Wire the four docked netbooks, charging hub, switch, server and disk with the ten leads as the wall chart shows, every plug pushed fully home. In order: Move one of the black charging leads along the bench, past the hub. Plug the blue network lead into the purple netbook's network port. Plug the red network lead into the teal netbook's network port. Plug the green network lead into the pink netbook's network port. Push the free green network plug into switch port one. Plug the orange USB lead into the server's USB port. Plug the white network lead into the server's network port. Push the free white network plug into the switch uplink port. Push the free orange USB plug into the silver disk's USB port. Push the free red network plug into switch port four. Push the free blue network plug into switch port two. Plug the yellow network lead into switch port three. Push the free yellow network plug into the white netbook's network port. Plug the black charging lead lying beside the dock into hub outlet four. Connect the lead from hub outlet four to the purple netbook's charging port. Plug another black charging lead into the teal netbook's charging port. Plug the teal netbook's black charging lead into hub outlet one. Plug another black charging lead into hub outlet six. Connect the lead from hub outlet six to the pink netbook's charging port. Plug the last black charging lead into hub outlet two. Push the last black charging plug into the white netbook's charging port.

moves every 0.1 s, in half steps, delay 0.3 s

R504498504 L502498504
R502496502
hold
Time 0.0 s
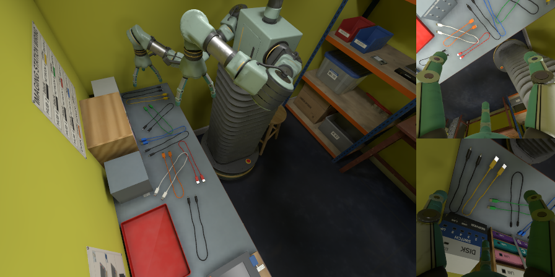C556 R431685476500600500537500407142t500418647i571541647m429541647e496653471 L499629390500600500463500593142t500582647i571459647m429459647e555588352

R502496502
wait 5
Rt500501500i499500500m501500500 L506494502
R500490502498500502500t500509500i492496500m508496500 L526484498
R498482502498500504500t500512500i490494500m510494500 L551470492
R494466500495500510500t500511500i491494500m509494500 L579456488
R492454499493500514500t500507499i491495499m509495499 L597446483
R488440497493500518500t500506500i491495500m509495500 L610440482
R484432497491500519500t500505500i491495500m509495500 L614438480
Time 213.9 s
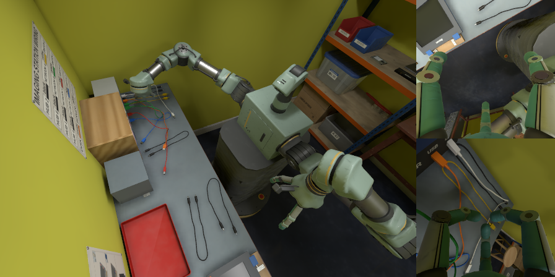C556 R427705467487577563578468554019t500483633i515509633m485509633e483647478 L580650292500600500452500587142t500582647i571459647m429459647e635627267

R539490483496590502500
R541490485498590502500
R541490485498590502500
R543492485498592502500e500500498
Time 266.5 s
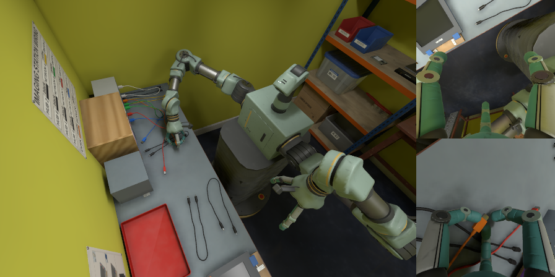C556 R480730391515584448429473436021t500483632i516509632m484510632e486662488 L580650292500600500452500587142t500582647i571459647m429459647e634627267

Rt500499501i496498500m499499500
Ri496498500
Rt500498500i496498500
Ri496498500m499499500
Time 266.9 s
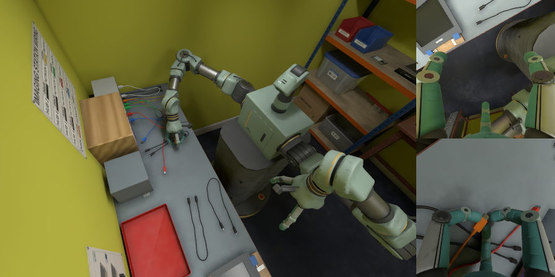C556 R480730392515584448428473436018t500484633i514508632m485510633e486662489 L580650292500600500452500587142t500582647i571459647m429459647e634627267

Ri496497500
Ri496497500
Ri496497500
Ri495498500
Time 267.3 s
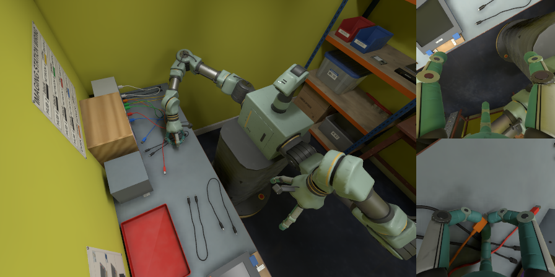C556 R480730392515584448428473436015t500484632i510506633m485510632e486662489 L580650292500600500452500587142t500582647i571459647m429459647e634627267

Ri495498500
Rt500500501i499500499
Rt500503499i497498497m502497498
Rt500504498i495497495m504496497
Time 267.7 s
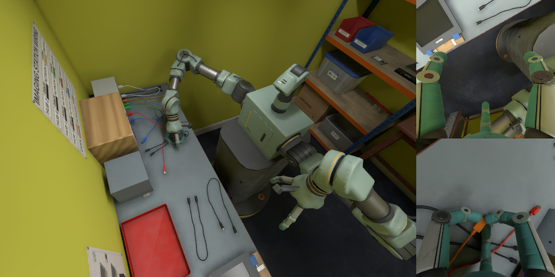C556 R480730392515584448428473436011t500484632i506503633m485510632e486662489 L580650292500600500452500587142t500582647i571459647m429459647e634627267

Ri495497496
hold
hold
hold
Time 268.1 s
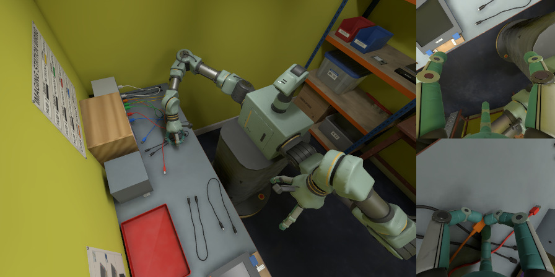C556 R480730392515584448429473436010t500484632i504502632m485510632e486662489 L580650292500600500452500587142t500582647i571459647m429459647e634627267

R500504504
R500502504
hold
R500498504
R500496504
R500494504
R502488504
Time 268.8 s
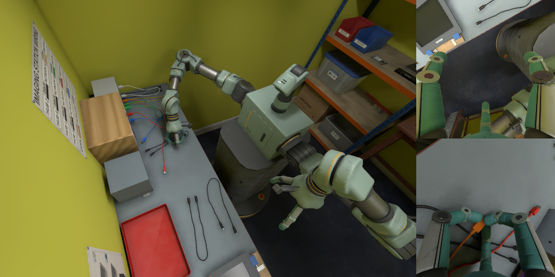C556 R480730392515584448429473435009t500484632i504502632m485510632e486662489 L580650292500600500452500587142t500582647i571459647m429459647e634627267

R502482502t500503499i498499499m503498499
R502474500
R502466500
R502460500
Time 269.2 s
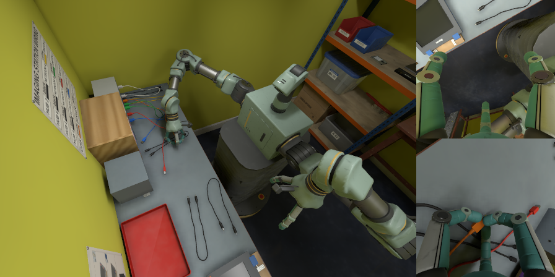C556 R480730392515584448429472435009t500484632i502502631m485509632e487662489 L580650292500600500452500587142t500582647i571459647m429459647e634627267

R502460500
R502462502
R502474502e502486500
Re500486496
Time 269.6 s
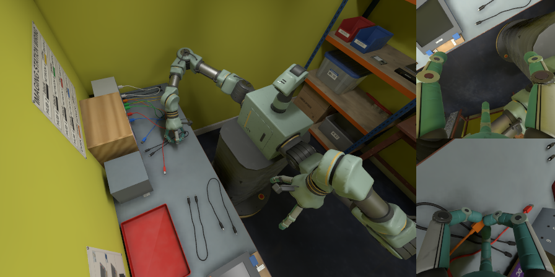C556 R480724392515584447429472435009t500484633i503502632m485510632e487660490 L580650292500600500452500587142t500582647i571459647m429459647e634627267

hold
R502496500
hold
hold
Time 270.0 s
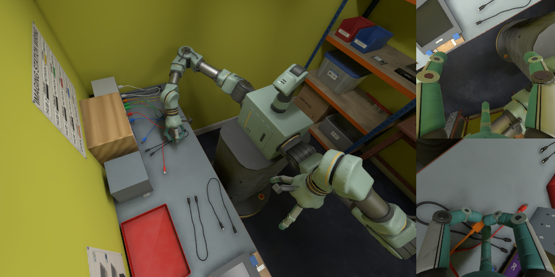C556 R480721392515584447429472435009t500484633i503502632m485510632e488658491 L580650292500600500452500587142t500582647i571459647m429459647e634627267

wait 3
R503504488500502500500
R504512474500504500500
R505522458500506500500
R506528450500506500500
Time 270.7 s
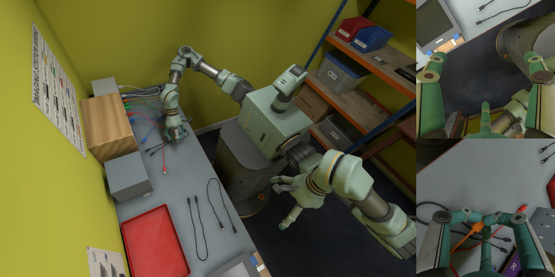C556 R480721392515584447429472435009t500484633i503502632m485510632e488657490 L580650292500600500452500587142t500582647i571459647m429459647e634627267

R507534456500506500500
R506538466500506500500
R505536482
R503530492t500502499i499499499m502498499
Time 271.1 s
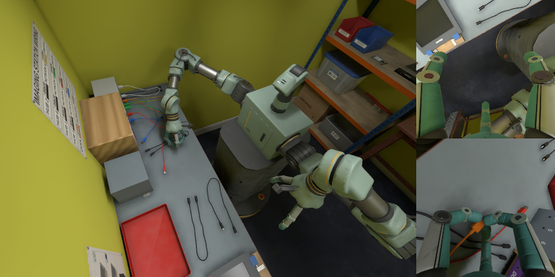C556 R480725386514584447427473437009t500484633i503502632m485510632e485658485 L580650292500600500452500587142t500582647i571459647m429459647e634627267

R502518498t500501500m501499500
Rt500499500i501500500m499500500
Rt500497500i502501500m498501500
Rt500496500i503502501m496502500
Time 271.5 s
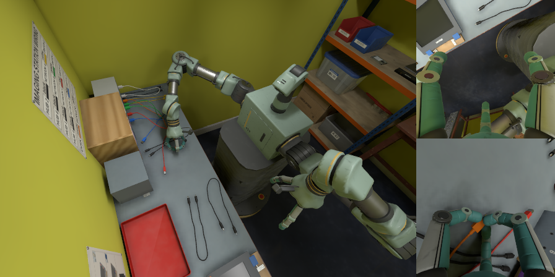C556 R481730382513584447426473439009t500484633i503502631m485510632e482660480 L580650292500600500452500587142t500582647i571459647m429459647e634627267

Rt500494501i505503501m495503501
Rt500492502i512507501m493503501
Rt500492502i511506500m492502501
Rt500492503i509505501
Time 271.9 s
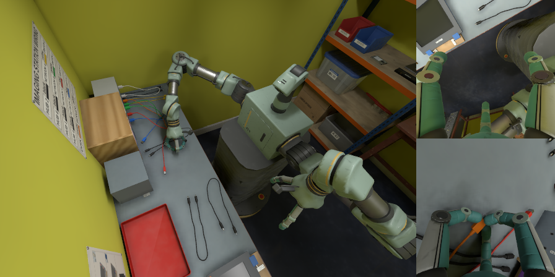C556 R480730382513584447426473439011t500484631i505503632m485511631e482660480 L580650292500600500452500587142t500582647i571459647m429459647e634628267

Rt500492503m493501502
R504504504
R504490506t500492503i501500500m494501502
R501474510t500499502m501498502
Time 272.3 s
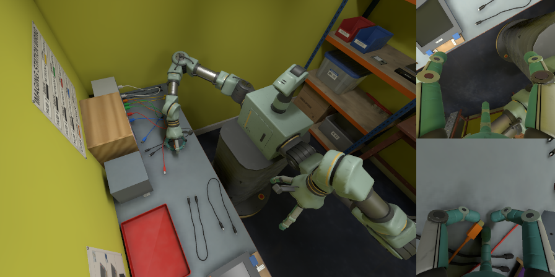C556 R480730382512584447426473439025t500480631i516510632m480512631e482660480 L580650292500600500452500587142t500582647i571459647m429459647e634627267

R498454524t500502501m503498501
R493440536
R493440544t500502499i498499499m502499499
R493446544t500504498i495497498m504498498
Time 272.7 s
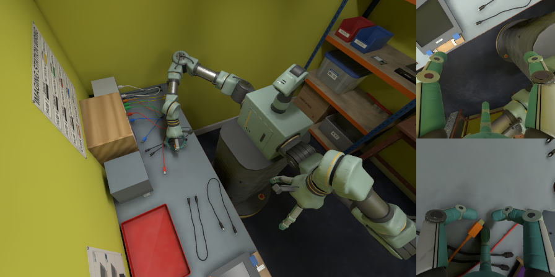C556 R480728383513584447425473439030t500476633i517510633m478512633e482659480 L580650292500600500452500587142t500582647i571459647m429459647e634628267

R493458538t500501499i499499499m502499499
R494470530i502501501m501499501
R497482520t500499501m500500501
R499490510
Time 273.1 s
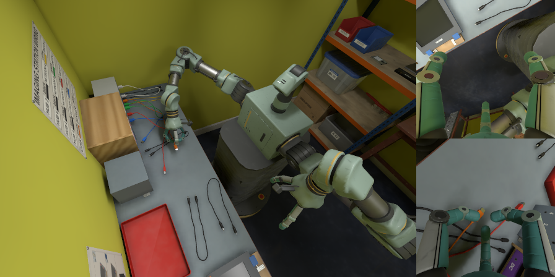C556 R479719389512584447425473439022t500481632i515508631m482510632e486657487 L580650292500600500452500587142t500582647i571459647m429459647e635627267

hold
Rt500503500i498499500m503499500
Rt500502499i497498499m503498499
Rt500502500i498499500m502499500
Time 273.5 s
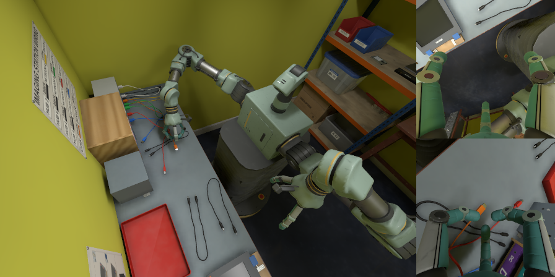C556 R478717392513584447426473439024t500480633i517510633m483510633e488657491 L580650292500600500452500587142t500582647i571459647m429459647e634627267

Rt500501499i498499499m502499499
Rt500499500i500501500m500500501
Rt500501500i497499499m503498499
Rt500500501i500500501m500500501
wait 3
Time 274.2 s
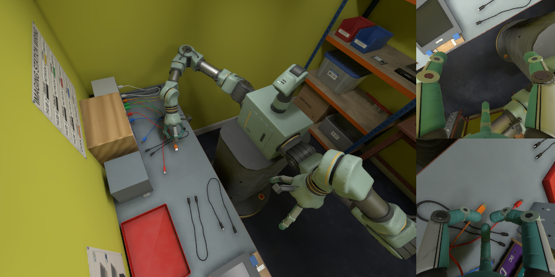C556 R478716392513584447425473439017t500483632i514508632m486508632e489657491 L580650292500600500452500587142t500582647i571459647m429459647e634627267

Rm499500500
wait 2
R499522490t500497500i503502500m497502500
R495548482
R496566478e476514466
R495566482
R499554488i501500500
R500542496
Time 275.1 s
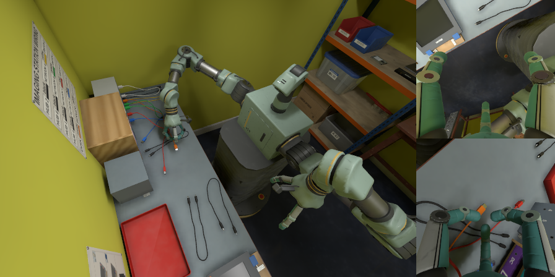C556 R478718391513584447426473439021t500481633i516509633m484509633e487658489 L580650292500600500452500587142t500582647i571459647m429459647e634627267

R500524502
R497510508
R495506512
R495506516t500503501i497498500m502498500
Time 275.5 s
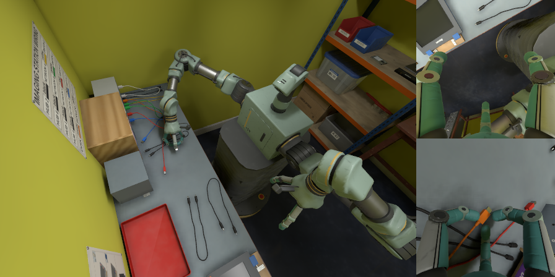C556 R477730388513584447426473439025t500480633i518510633m482510633e485660486 L580650292500600500452500587142t500582647i571459647m429459647e634627267

R495508514t500502499i497498498m502498498
Rt500503499i495497497m504496497
Rt500502499i495498497m504496498
R498506506m503497499
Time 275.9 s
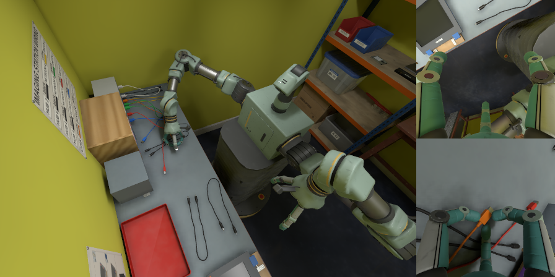C556 R477730389513584447425473439023t500482632i517510633m484510633e485661486 L581650292500600500451500587142t500582647i571459647m429459647e634627267

Rt500501500
Rt500502500i499499500m502498499
Ri499499500
Ri499499500
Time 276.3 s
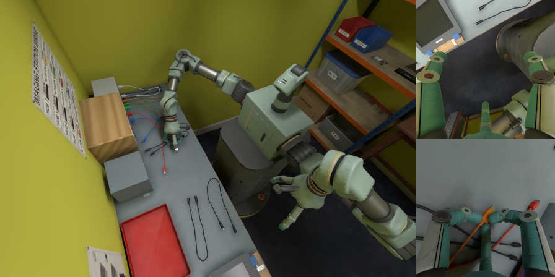C556 R477730390513584447425473439013t500485631i512507630m488507630e485661487 L580650292500600500452500587142t500582647i571459647m429459647e634627267

Rt500502500i499499500
Ri499499500m501499500
R498502502i499499500
R498500502t500502500m501498500
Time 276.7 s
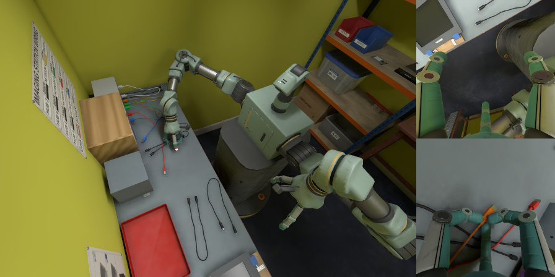C556 R477731390513584447425474439010t500486631i511506630m490507630e485661487 L580650292500600500452500587142t500582647i571459647m429459647e634627267

R498498502i499499500m502498500
R498496502t500502500
R500492502t500502500i499499500
R502488500t500502500i498500500
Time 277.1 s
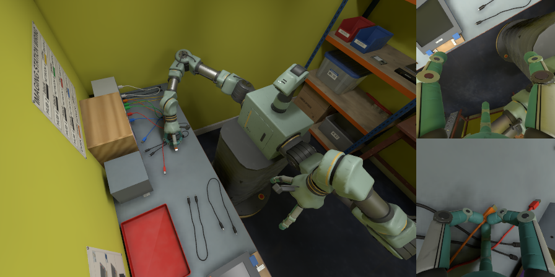C556 R477731390513584447425473439008t500487631i510505630m490507630e485661487 L580650292500600500452500587142t500582647i571459647m429459647e634627267

R502480500i499500501
R502472500i500500501m500499500
R502466500m501499500
R502460502t500501500
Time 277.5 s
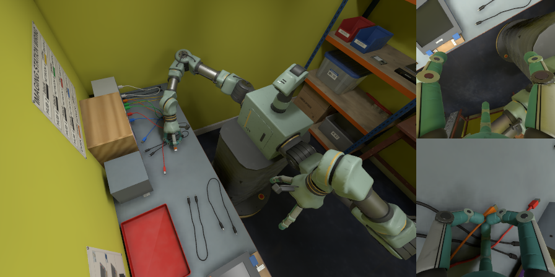C556 R476730390513584447425473439005t500489631i508505630m491506631e485661487 L580650292500600500452500587142t500582647i571459647m429459647e634627267

R502460502
R502462502
R502474500
Rm502499499
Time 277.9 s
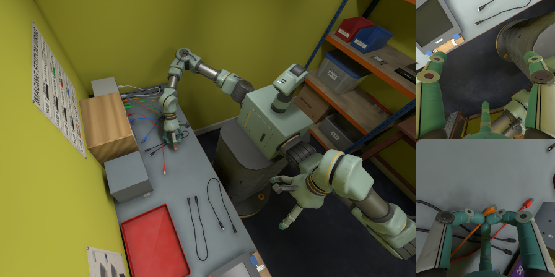C556 R476725390513584447425473439005t500489631i508505630m491505631e486659488 L580650292500600500452500587142t500582647i571459647m429459647e634627267

hold
R502496500
Ri499500500
hold
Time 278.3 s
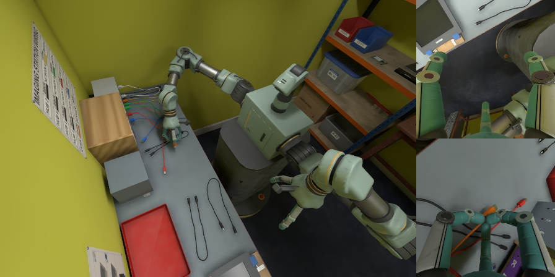C556 R476721390513584447426473439005t500489631i508505631m491506631e487658489 L580650292500600500452500587142t500582647i571459647m429459647e634627267

hold
hold
Rt500501500
hold
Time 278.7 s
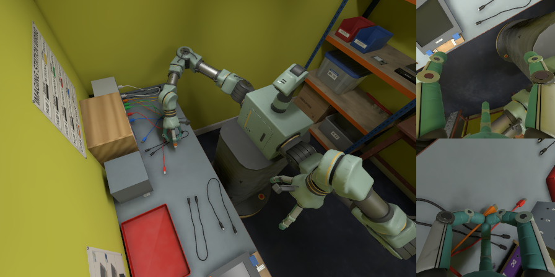C556 R476721390513584447426473439004t500489631i508504630m492506631e487658488 L580650292500600500452500587142t500582647i571459647m429459647e634627267

hold
R512478523500506500500
R521456548500512500500
R518436580500520500500
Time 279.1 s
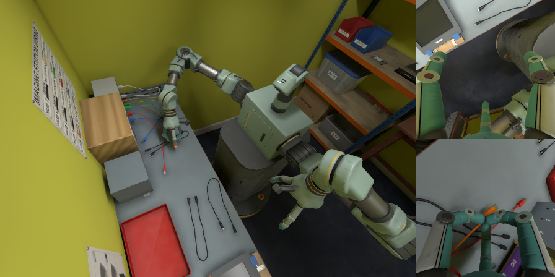C556 R476721390513584447426473439004t500489632i507504630m492506631e487658488 L580650292500600500452500587142t500582647i571459647m429459647e634627267

R507428601498528502500
R488430615498534500500t500501500
R471438622498538500500i499499500m502498499
R455444623498542500500t500502499i498499499m503497498
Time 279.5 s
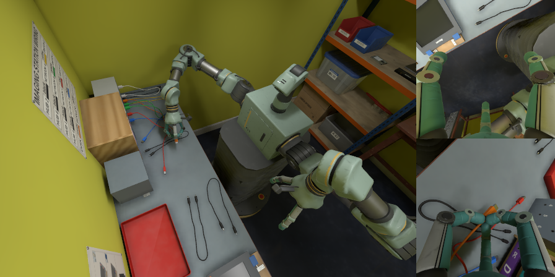C556 R478717394511584446423473442004t500490632i507504631m492506632e492657495 L580650292500600500452500587142t500582647i571459647m429459647e634627267

R447450623498544500500t500503499m504497498
R441454620498548500500t500504498i497498498m504496497
R437456618498548500500i497498498m505496496
R434458616498550502500t500504497i497498498m506496496
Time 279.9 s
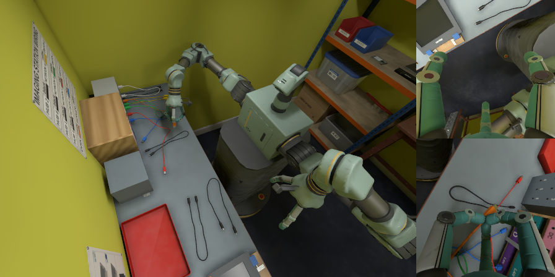C556 R474705415498583444413471461003t500490632i507504630m492506632e506663511 L580650292500600500452500587142t500582647i571459647m429459647e634627267

R432460611498550502500e535532521
R430462609498550502500e525528514 Le500502502
R426464607498550502500
R422464605498550502500
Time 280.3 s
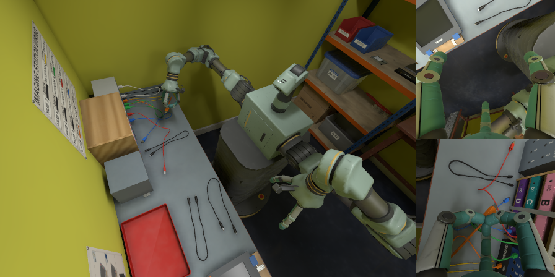C556 R463698435483582445405471486002t500490632i506503630m492506632e516670519 L580650292500600500452500587142t500582647i571459647m429459647e634627267

R420468605498550502500
R414470602498550502500
R409472600500550502500
R399474591500548504500
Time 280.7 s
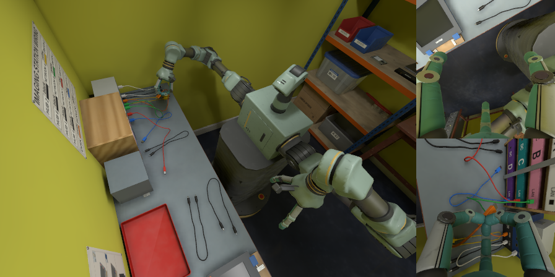C556 R451692453468581451405470513002t500490632i506503630m492506632e520674521 L580650292500600500452500587142t500582647i571459647m429459647e634628267

R392482580500546504500
R381490564500542504500
R376502545500538504500
R382512526500532504500e441450454
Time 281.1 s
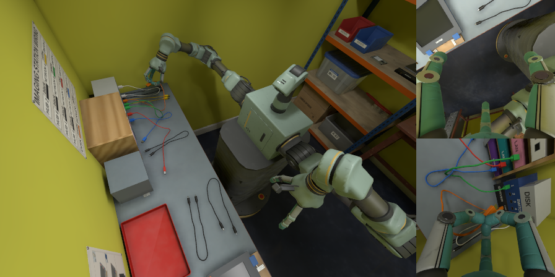C556 R435688470455580461413470539002t500490632i506503630m492506632e519672520 L580650292500600500452500587142t500582647i571459647m429459647e634628267

R391520508502528504500
R410522496502520504500
R429524487
R447522482
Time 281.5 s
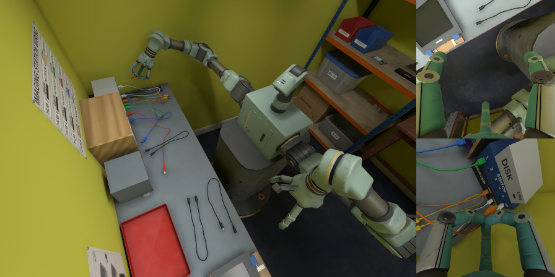C556 R415688479447579471424470557002t500490632i506503630m492506632e510665515 L580650292500600500452500587142t500582647i571459647m429459647e634628267

R461518483
R477510486t500503499i499499500m504497497
hold
hold
